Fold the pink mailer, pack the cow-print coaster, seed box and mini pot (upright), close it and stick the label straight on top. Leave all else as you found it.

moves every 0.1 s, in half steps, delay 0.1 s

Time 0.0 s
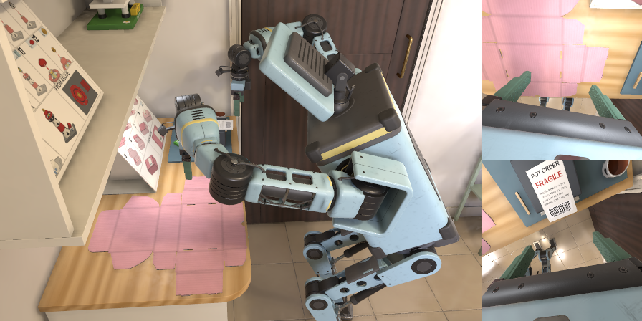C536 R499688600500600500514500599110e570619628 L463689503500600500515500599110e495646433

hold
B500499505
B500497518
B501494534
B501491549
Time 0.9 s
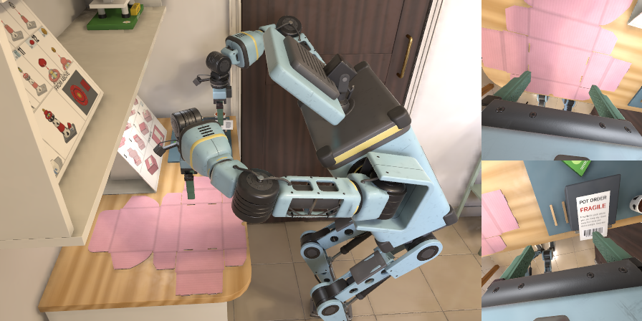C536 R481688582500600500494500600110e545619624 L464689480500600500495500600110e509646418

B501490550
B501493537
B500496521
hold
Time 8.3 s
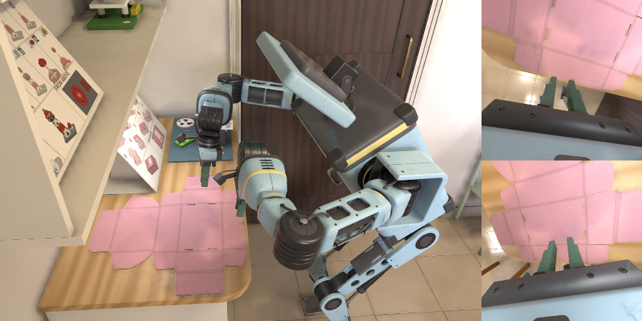C536 R470701490488596475485523596014e490656581 L502706468481598503489495599014e531654392

R451556434494508497500 L578538516502508511500
R479528470 L535516508
L506502503
hold
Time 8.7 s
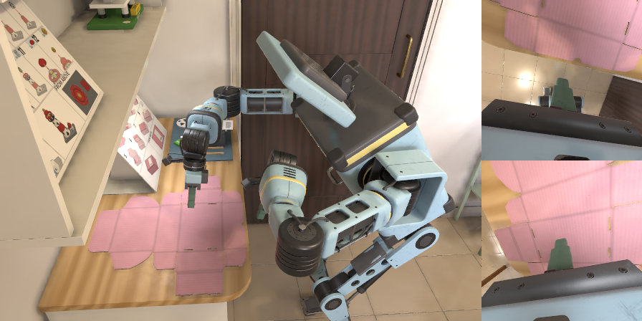C536 R461710479489596473490526596000e488663568 L516712471475597505494493600000e532657390

hold
R500522498 L500510502500502502500
R504558499 L503526505497502508500
R506576501500502500500 L503538507496500511500
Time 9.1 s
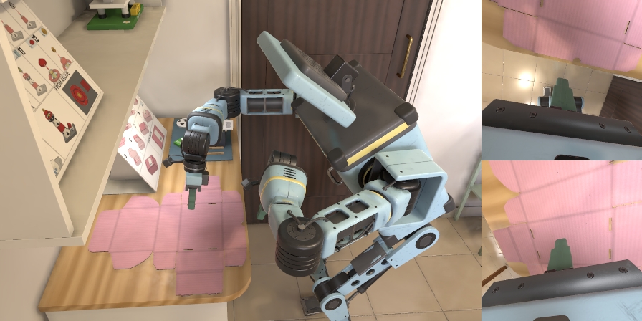C536 R462714479489596473490526596000e488664568 L516714471474596505495493600000e532657391

R504568501e502528500 L503540507496500511500
R504554501 L505538507496500511500
R502536500 L505538507496500513500
R512522500 L503534507498500510500
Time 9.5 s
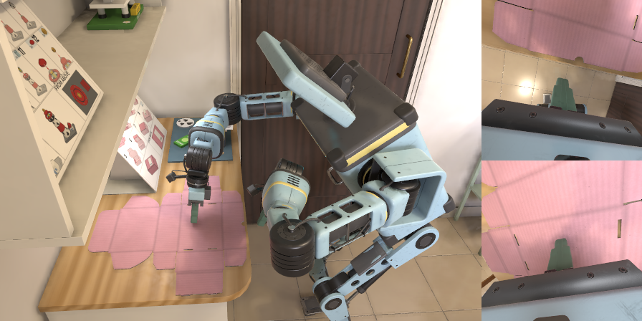C536 R463727479489596473491526596000e489671568 L516722472467594502495496600000e529662394

R526510501 L502528502499500504500
R540510503 L500524498
R544510504 L500522498
R534514504 L500522500
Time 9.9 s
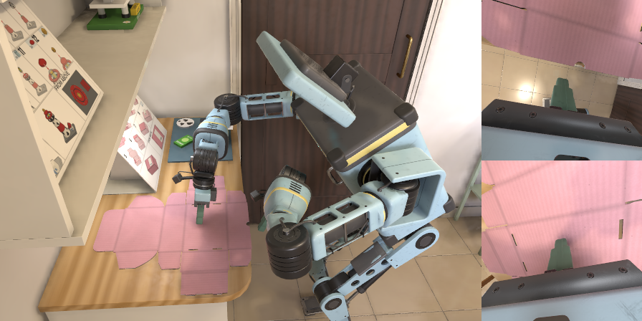C536 R468728479488595473491526596000e489672569 L517729473462593501496497600000e528667396

R518520501 L500522500
R510522502 L498516500
hold
L500502500
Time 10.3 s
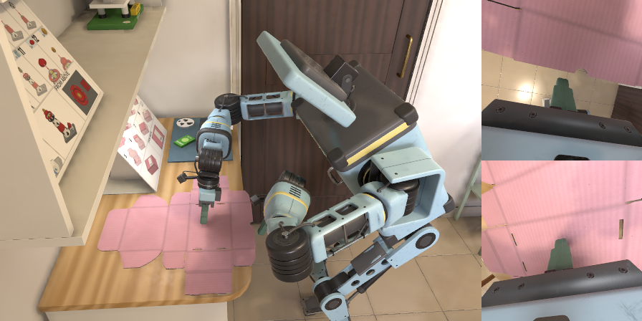C536 R470728480487595472491527596000e489673571 L517733473462593501496497600000e528670397

L500500500
hold
L490500498
R508522501 L477500494500502500500
L477492494
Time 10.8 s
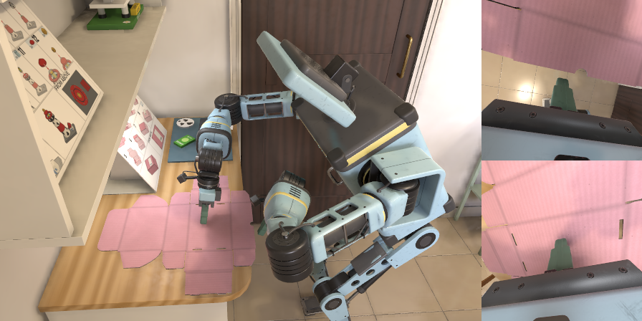C536 R470728480487595472491527596000e489673571 L516733473462593501496497600000e528670396

L484480497
L486468499502500500500e501472494
L480456498506502503500
L466448498507502505500
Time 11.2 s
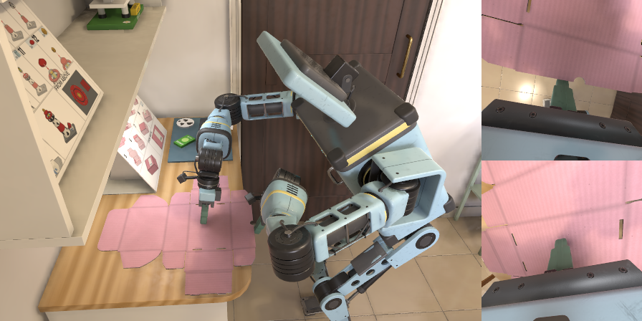C536 R470728480487595472491527596000e489673571 L513729472463593502497496600000e529666395

R510524500 L454448498509504504500
L447456499514504499500
L445466498518506491500
L445476492521506486500
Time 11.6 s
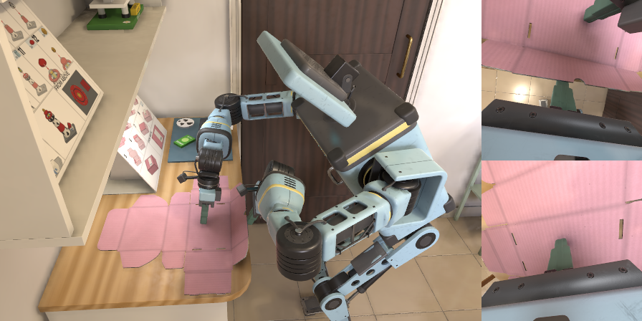C536 R470728480487595472491527596000e489673571 L507720472462592509499490600000e532661390

L446484484524506480500
L451492477526506478500
L457500470526504478500
L461508467522502478500
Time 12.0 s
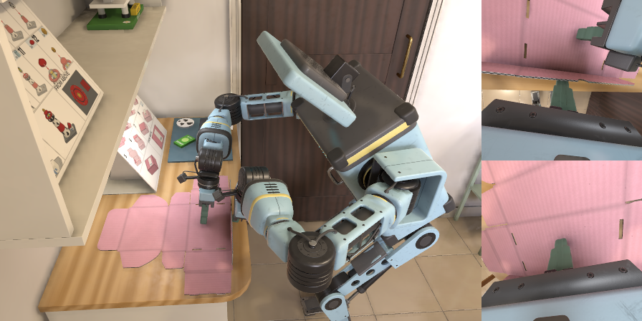C536 R470728480487595472491527596000e489673571 L495715469478593528502472596000e538662383

L465512469516502479500
L467518478509502481500
L470524486505500485500
L475528493502500490500
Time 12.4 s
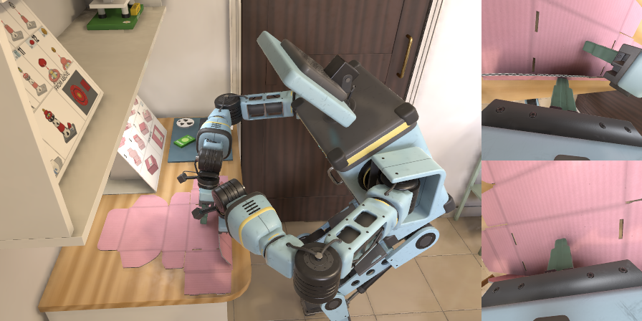C536 R470728480487595472491527596000e489673571 L488717463494591540498460592000e540667381

R508526501 L481532494
L485536495
L485540495498498500500e495510507
L485548495
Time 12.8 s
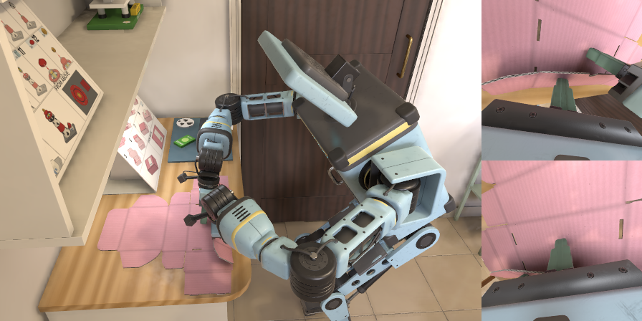C536 R470728480486595472491527596000e489673571 L486720463498591542497458591000e538669383

L487552496
L489554494
hold
hold
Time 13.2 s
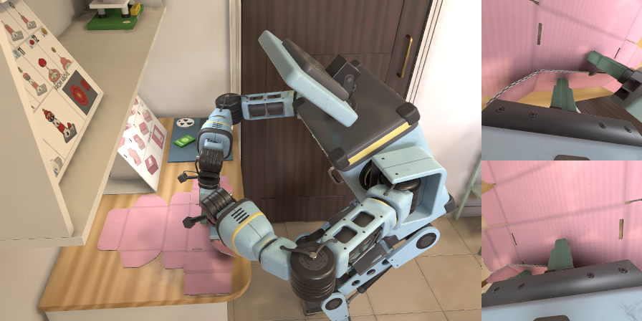C536 R470728480486595472490527596000e489673571 L484721463497590543497457590000e538670383

hold
hold
R508526501
hold
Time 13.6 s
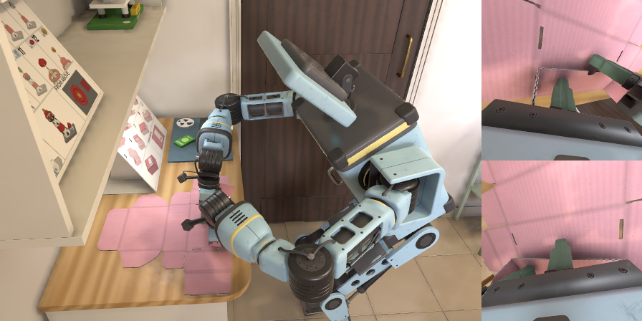C536 R470728480487595472491527596000e489673571 L483724463497591542497458590000e538670384

hold
hold
hold
hold
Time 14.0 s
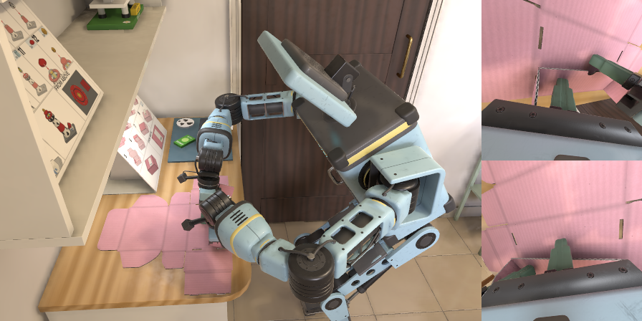C536 R470728480486595472491527596000e489673571 L483724463497591542497458591000e538670384

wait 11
L501526496
L505510497
L511490496
L521474498498500500500
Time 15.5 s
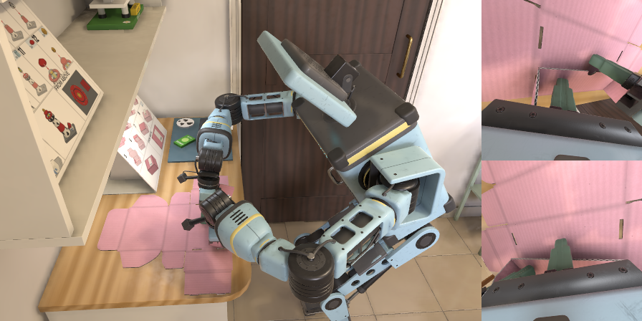C536 R470728480487595472491527596000e489673571 L483724463497591542497458591000e538670383

L527468499497500506500
L531470499498500512500
L535474500499500516500
L538482501499500516500
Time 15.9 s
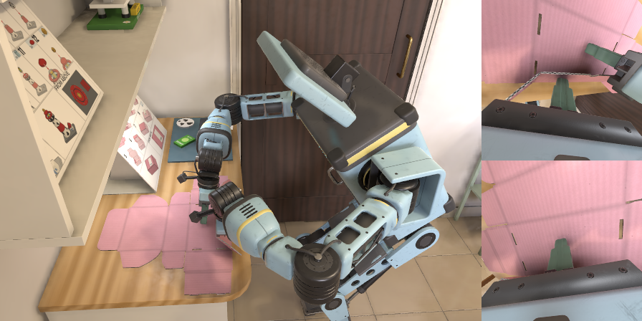C536 R470728480487595472491527596000e489673571 L488717463494591540498459591000e541667380

L540490503499500516500e527484474
L533498498496500511500e519488483
L524498492493498505540e512492488
L518478489492498499540e505480495
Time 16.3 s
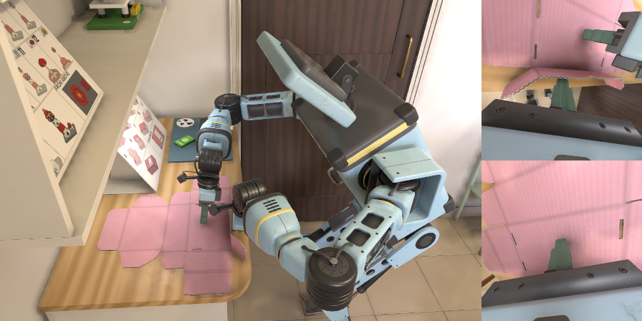C536 R470728480487595472491527596000e489673571 L497714463482590540503460592000e547664375

L509456483489498494540
L477450467483498491540
L445462453482498487533
L425484446483498483500
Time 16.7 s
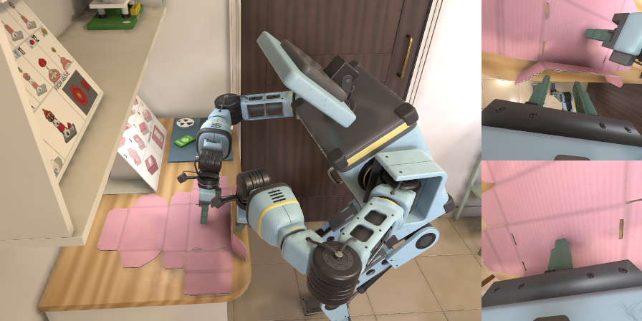C536 R470728480487595472491527596000e489673571 L498706458483594530500469595051e546658375

L413506443484498485500
L407524453486500489500e458498543
L403534464487500492500e454502551
L401542474489500494500
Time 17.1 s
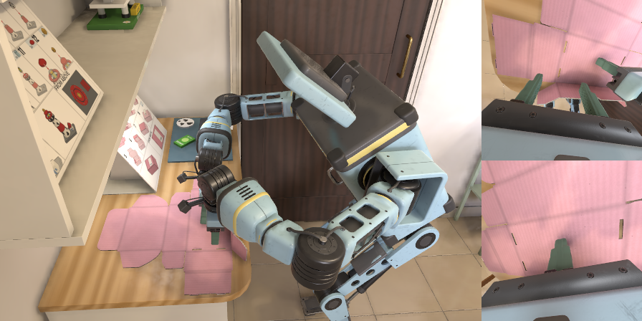C536 R470728480487595472491527596000e489673571 L480705447494598519496481598069e538656383

L404552478491500496500
L408550481491500496500
L413546484491500496500
L441534491
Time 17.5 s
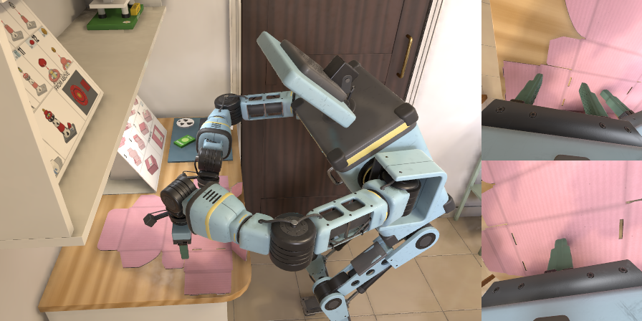C536 R470728480487595472491527596000e489673571 L459715442499599512496488599069e527659397

L474516495496498501500
hold
L498502500500500502500
hold
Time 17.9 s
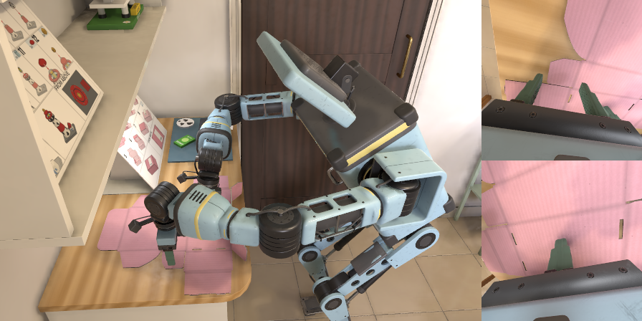C536 R470728480487595472491527596000e489673571 L452718441500600509495491599069e523661406

L496522501498502500500
R508528501 L490546500496502499500
L492552501
R508530501 L496540499
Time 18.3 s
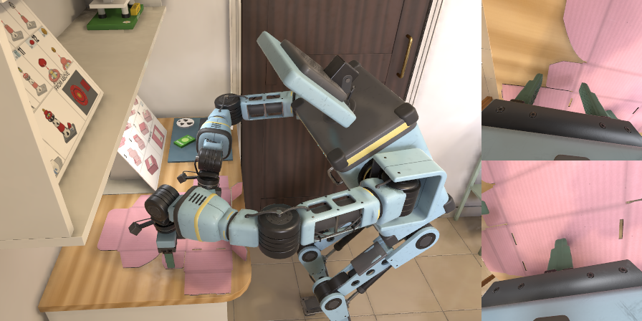C536 R470728480487595472491527596000e489673571 L451723441500600507496493600069e522664408

L498524500
hold
L498508500
hold
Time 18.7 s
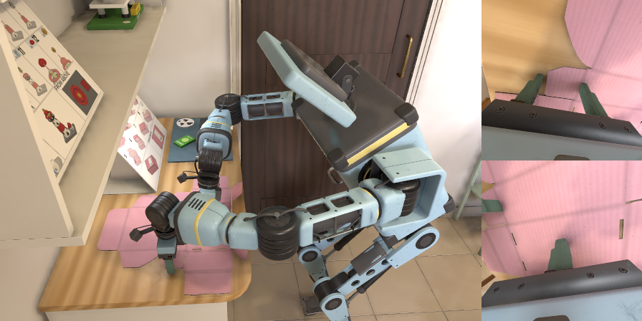C536 R470728480487595472491527596000e489673571 L451728441500600507496493600069e522666408

hold
L499508504
L498506510
L497504514
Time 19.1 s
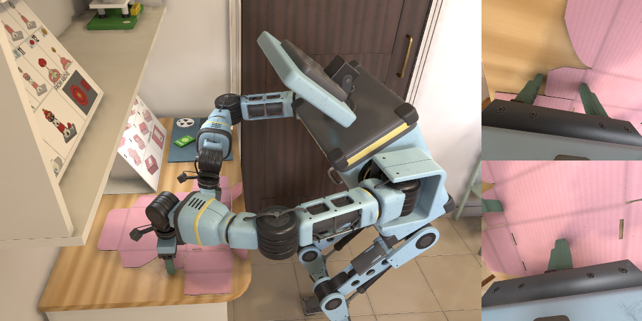C536 R470728480487595472491527596000e489673571 L451728441500600506496494600070e522666409

L499502518
L499494516504500501500
L498484510508500499500
L497468516514502501500
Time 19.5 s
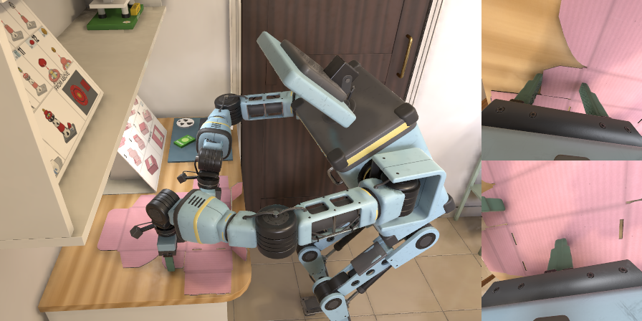C536 R470728480487595472491527596000e489673571 L450727443499600507495493600070e521666409

L498456520520502502500
R508530499 L498450532522500502500
L497452540518500499500
L498460532516502499500
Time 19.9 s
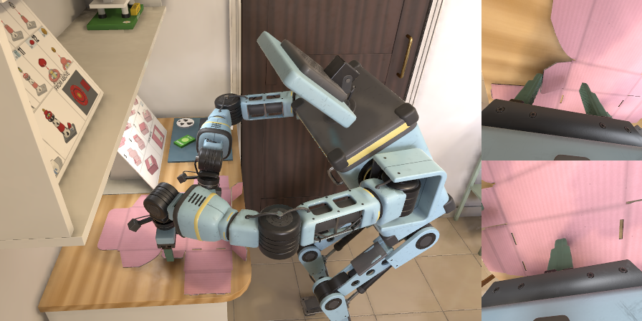C536 R470728480487595472491527596000e489673571 L450717446499598518496482598070e522663407

L498472512514502501500
L500502478
L501536451
L500560455
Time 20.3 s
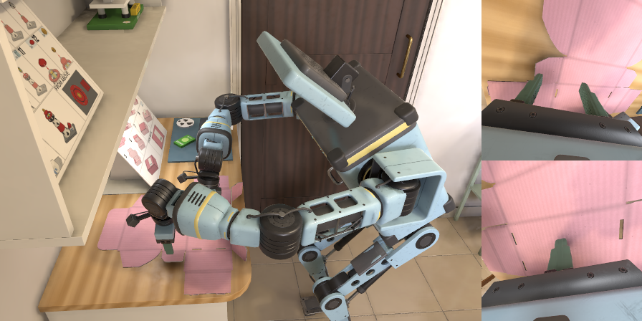C536 R470728480487595472491527596000e489673571 L450714446499597525497475597069e523662406

L499562473
L499542496502500500500
L497512514506500499500
L496488520511500498500
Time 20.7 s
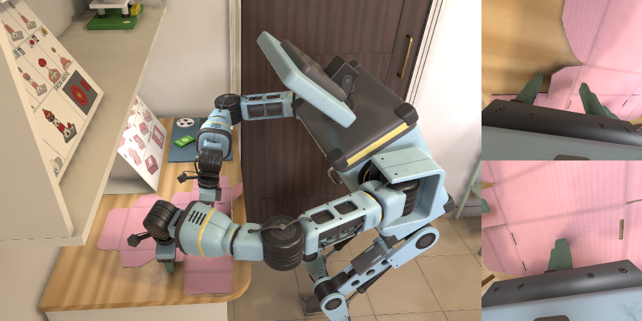C536 R470728480487595472491527596000e489673571 L451725442499596527497473596069e524668403

L497474516513500498495
L497470514513498496500
L496474520508498491495
L496486520494500491500
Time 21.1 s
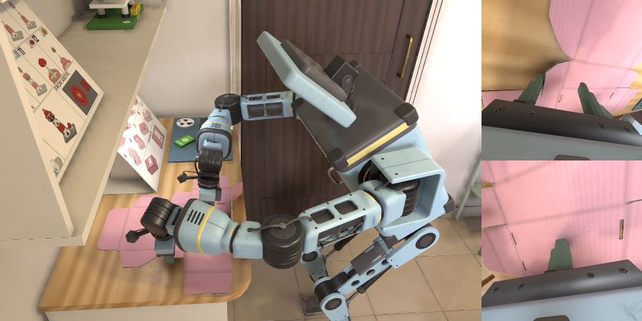C536 R470728480487595472491527596000e489673571 L450719445501594535495465594060e524668404

L497500516479502492495
L496504511470502495500
L494504509468502498495
L493506505470502499500
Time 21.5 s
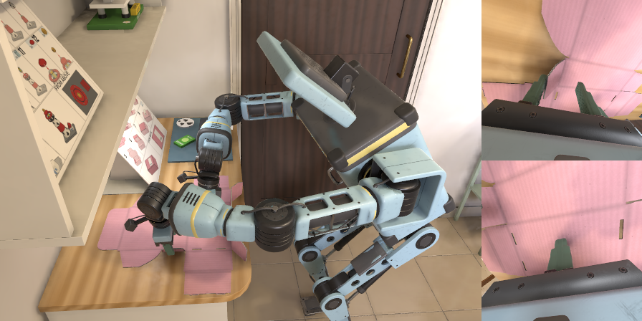C536 R470728480487595472491527596000e489673571 L450718449506597522494478597055e520664413

L491506504470502499495
L493504505478502500500
L496502501490502500495
hold
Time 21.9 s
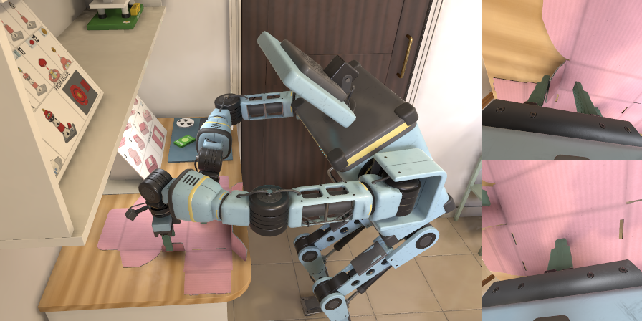C536 R470728480487595472491527596000e489673571 L449719450507600500496500600041e517662422

L498502500500500500495
hold
L498502500500500500495
hold
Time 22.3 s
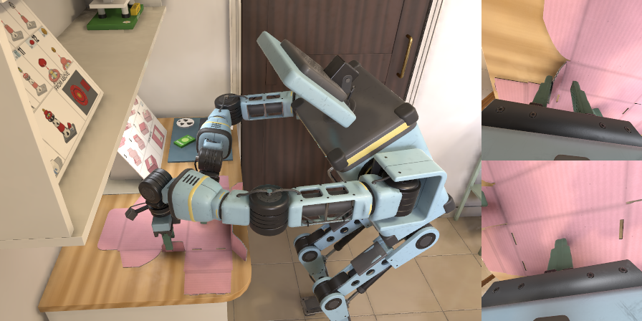C536 R470728480487595472491527596000e489673571 L449719450507600500496500600031e517661423

L498502500502500498495
hold
L498502500500500500495
hold
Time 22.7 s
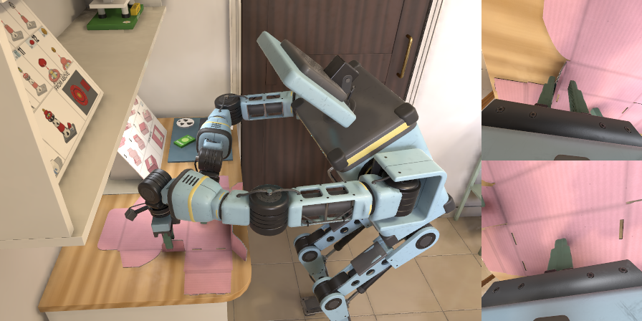C536 R470728480487595472491527596000e489673571 L449719450507600501496500600026e517661423

L498502500500500500495
hold
L498502500500500500495
hold
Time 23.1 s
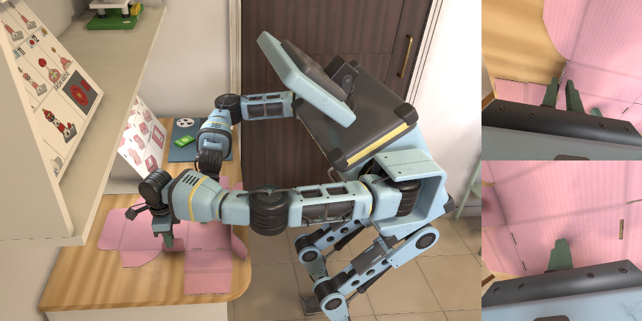C536 R470728480487595472491527596000e489673571 L449718450507600500496500600011e517661423

L498502500500500500497
hold
L498504500500500500497
hold
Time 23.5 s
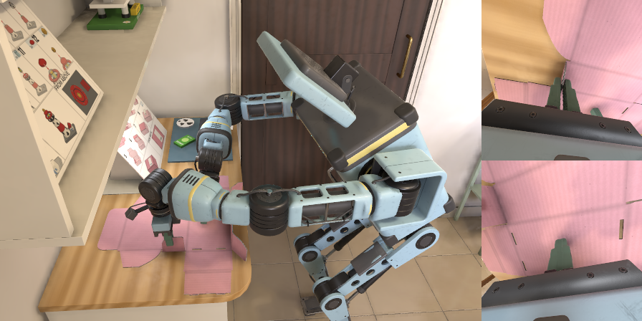C536 R470728480487595472491527596000e489673571 L449718450507600500496500600006e517661423

hold
hold
L505498497499500508500e508486467
L511494496497500516500
L517490497499500518500
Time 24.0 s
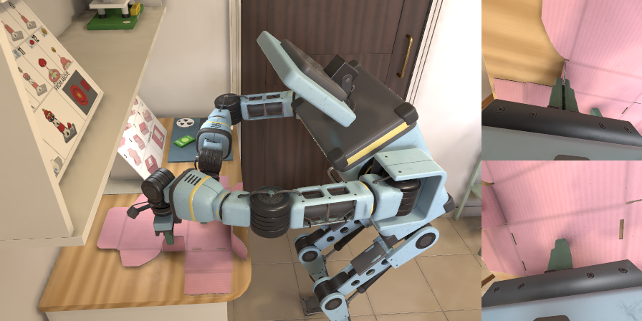C536 R470728480487595472491527596000e489673571 L449718450504600500496500600002e518660420

L516490499499500516500
L518488499499500516500
L520490502499500514500
L522490502500500512500
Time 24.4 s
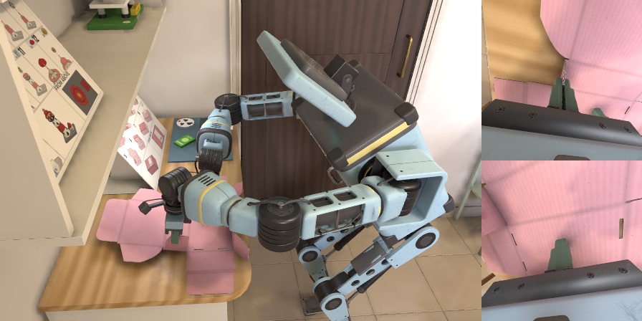C536 R471728479488595472490527596000e489673571 L453716450488599499496500600002e522657407

L522490504500502510500
L524492504501502506500
L526496505499502504500
L528498505500502502500
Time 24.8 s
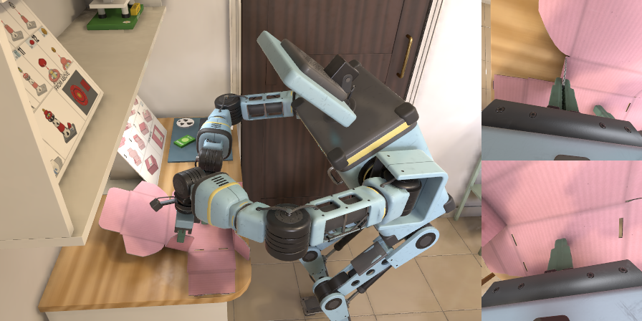C536 R471728479488595472490527596000e489673571 L457715450479598499495500600002e526656399

L528502505500502502500
L528506505
L530508505500502498500
L530512503
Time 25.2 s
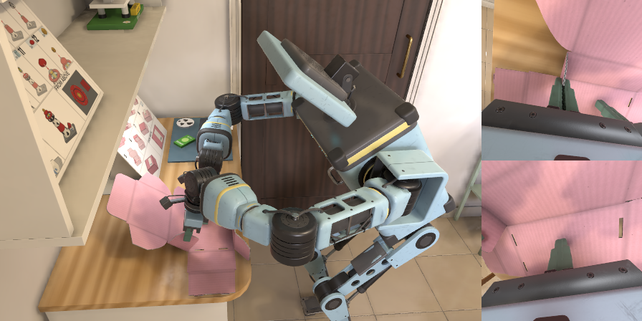C536 R471728479488595472490527596000e489673571 L462714450474597498495500600003e529655395

L528516503501504496505
L526520505500504498500
L524524504500502498500
L522530504498502500500
